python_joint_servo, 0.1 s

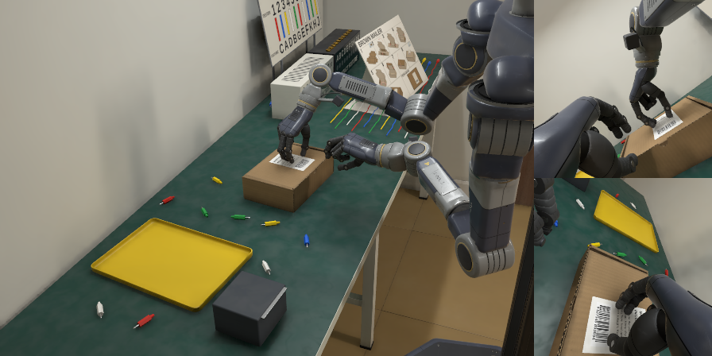R joints 46 43 -43 75 58 -84 -52, 548 -264 97, 0 0 -100, 61 79 0, 35, tips 15 22 124, 24 72 125, 6 72 125, -10 40 66, -21 39 60. L joints -92 10 29 91 -76 -47 70, 419 -170 140, 68 -22 -70, -66 22 -72, 29, tips 15 -24 124, 24 -69 126, 6 -69 125, -10 -40 66, -21 -39 59. Torso joints 592. Base. Camera 252 1163 858, 23 -84 -50, -97 -23 -5
right.servo_j([0.798, 0.744, -0.743, 1.307, 1.013, -1.469, -0.910])
right.gripper.move(0.035)
right.move_thumb(0.015, 0.022, 0.124)
right.move_index(0.024, 0.072, 0.125)
right.move_middle(0.006, 0.072, 0.125)
right.move_ring(-0.010, 0.040, 0.066)
right.move_little(-0.021, 0.039, 0.060)
left.servo_j([-1.607, 0.175, 0.505, 1.585, -1.327, -0.828, 1.225])
left.gripper.move(0.029)
left.move_thumb(0.015, -0.024, 0.124)
left.move_index(0.024, -0.069, 0.126)
left.move_middle(0.006, -0.069, 0.125)
left.move_ring(-0.010, -0.040, 0.066)
left.move_little(-0.021, -0.039, 0.059)
torso.move(0.592)
base.move(0.000, 0.000, 0.000)

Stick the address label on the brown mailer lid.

right.servo_j([0.823, 0.696, -0.755, 1.354, 0.991, -1.474, -0.911])
right.move_index(0.023, 0.072, 0.126)
right.move_middle(0.006, 0.073, 0.125)
left.servo_j([-1.606, 0.175, 0.505, 1.583, -1.327, -0.827, 1.226])
left.move_thumb(0.015, -0.025, 0.124)
left.move_index(0.025, -0.069, 0.125)
left.move_middle(0.007, -0.069, 0.125)
left.move_little(-0.022, -0.039, 0.059)
